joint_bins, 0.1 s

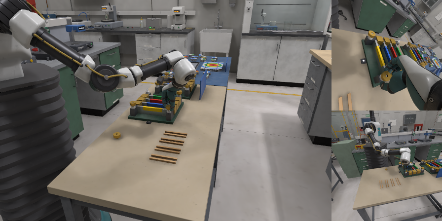R joints 37 27 62 59 -97 -81, 514 -358 931, 0 0 -100, 26 96 0, 34, tips 15 22 125, 21 72 126, 4 71 125, -12 72 122, -27 74 110. Torso joints 459. Base. Camera -176 -1062 1381, 62 66 -43, 72 -69 -1

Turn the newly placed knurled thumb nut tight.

128 128 128 128 128 128 62 128 130 128 128 125 128 128 126 128 128 126 128 128 126 128 128 128 128 128
